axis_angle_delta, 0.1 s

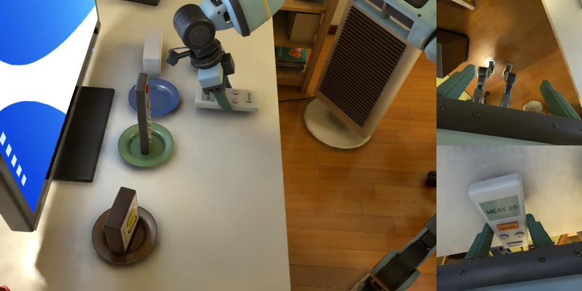R 274 -647 33, -29 28 -92, -70 -71 0, 55. L 431 -34 287, 0 0 -100, 0 -100 0, 110. Camera 812 -190 764, -46 -40 -79, -73 68 9

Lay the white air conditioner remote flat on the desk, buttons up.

right position: -0.1 0.0 -1.2; rotation: 0.24 -0.50 -0.83 0.1; gripper: 4.5
left position: 0.0 0.0 0.0
